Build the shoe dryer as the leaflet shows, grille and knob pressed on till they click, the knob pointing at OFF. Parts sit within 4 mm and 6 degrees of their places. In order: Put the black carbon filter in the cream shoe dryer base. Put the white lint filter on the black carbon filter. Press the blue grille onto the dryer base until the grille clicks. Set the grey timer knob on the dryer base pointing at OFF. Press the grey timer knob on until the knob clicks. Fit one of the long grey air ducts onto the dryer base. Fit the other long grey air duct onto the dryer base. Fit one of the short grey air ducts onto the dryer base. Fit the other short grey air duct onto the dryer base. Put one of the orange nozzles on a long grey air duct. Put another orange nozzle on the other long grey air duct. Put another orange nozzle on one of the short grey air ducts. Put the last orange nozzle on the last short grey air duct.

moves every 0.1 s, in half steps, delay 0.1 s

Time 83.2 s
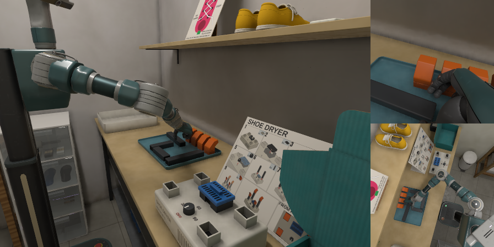C517 R492611536478588542589500545048t515515624i524579626m506578625r490540566l478539560e470536428

R499526501
R496524502
R497514500
hold
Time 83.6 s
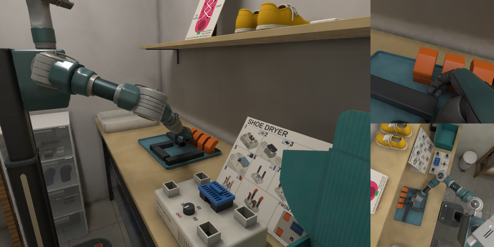C517 R492617536478588542589500545048t515515624i524579626m506578625r490540566l478539560e469540429

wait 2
Rt500503500i500496500m500497500
Rt500508500i500494500m500495500
Rt500505500m500495500
Rt500504500i500494500m500495500
